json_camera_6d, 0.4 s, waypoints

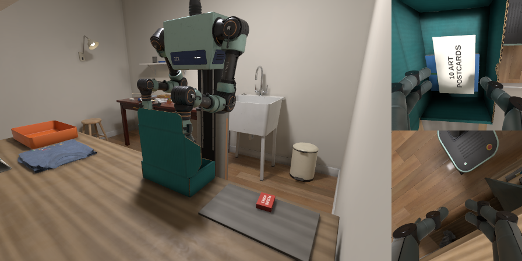R -283 -36 1268, 2 96 30, 39 26 -88, 26, tips 0 -22 145, 12 21 147, -12 21 147. L -54 100 824, -4 98 22, 67 -14 73, 78, tips 0 46 146, 12 -49 148, -12 -48 148. Base. Camera 1230, -2 -96 -29
{"right": {"position": [-0.283, -0.036, 1.268], "rotation": [0.920, -0.135, 0.367, 0.390, 0.264, -0.882], "gripper": 0.026, "thumb": [0.000, -0.022, 0.145], "index": [0.012, 0.021, 0.147], "middle": [-0.012, 0.021, 0.147]}, "left": {"position": [-0.054, 0.100, 0.824], "rotation": [-0.744, -0.173, 0.645, 0.667, -0.138, 0.732], "gripper": 0.078, "thumb": [0.000, 0.046, 0.146], "index": [0.012, -0.049, 0.148], "middle": [-0.012, -0.048, 0.148]}, "base": [0.000, 0.000, 0.000]}

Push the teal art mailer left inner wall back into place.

{"right": {"position": [-0.282, -0.037, 1.269], "rotation": [0.920, -0.133, 0.367, 0.390, 0.262, -0.883], "gripper": 0.026, "thumb": [0.000, -0.023, 0.146], "index": [0.012, 0.021, 0.147], "middle": [-0.012, 0.021, 0.147]}, "left": {"position": [-0.008, 0.100, 0.805], "rotation": [-0.473, -0.154, 0.868, 0.867, 0.094, 0.489], "gripper": 0.068, "thumb": [0.000, 0.038, 0.145], "index": [0.012, -0.040, 0.147], "middle": [-0.012, -0.040, 0.147]}, "base": [0.000, 0.000, 0.000]}
